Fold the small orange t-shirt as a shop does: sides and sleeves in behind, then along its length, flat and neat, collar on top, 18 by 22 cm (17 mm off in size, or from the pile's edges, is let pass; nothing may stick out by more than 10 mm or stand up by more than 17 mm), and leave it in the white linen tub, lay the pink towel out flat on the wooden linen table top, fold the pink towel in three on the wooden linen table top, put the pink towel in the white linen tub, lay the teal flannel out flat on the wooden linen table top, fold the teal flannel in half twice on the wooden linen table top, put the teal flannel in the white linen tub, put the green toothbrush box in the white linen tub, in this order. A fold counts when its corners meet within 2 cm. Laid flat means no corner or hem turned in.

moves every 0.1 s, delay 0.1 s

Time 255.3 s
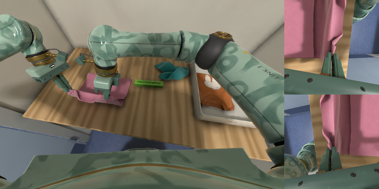C560 R464588301477595478503523597004e549540310 L421588311515595471472476407005e373541265

R506499522494516499500 L504500521496484503500
R506503523495517500500 L504503522495483503500
R506509525495518500500 L505508525495483502500
R507513527494517501500 L505512526495482502500
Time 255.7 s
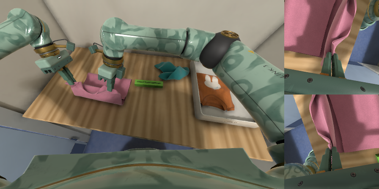C560 R466588311471593477526531591004e553539311 L423588320519593468496468405005e378540273

R507516526494517501500 L505516526495482502500
R506517524495517501500 L505516524496484501500
R506516521496515500500 L504516520497486501500
R505514518498512500500 L503514517498487502500
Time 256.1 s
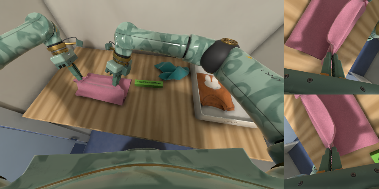C560 R469595322465590476547539579004e556544310 L425594331526590466519461410005e385543281

R504513515499509499500 L503513515499490502500
R503512513500507499500 L502512514500493501500
R503511511500505499500 L502511512501495501500
R503510510500505499500 L502510510501496501500
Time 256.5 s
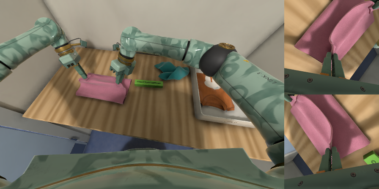C560 R470601329462590479557540572004e557547310 L426600338529590468532459414005e390546285

R503510509501505498500 L502509509501496502500
R502509508501504498500 L502508508501496502500
R502508507500503499500 L501507507501496501500
R502507505500503499500 L501507506501496501500
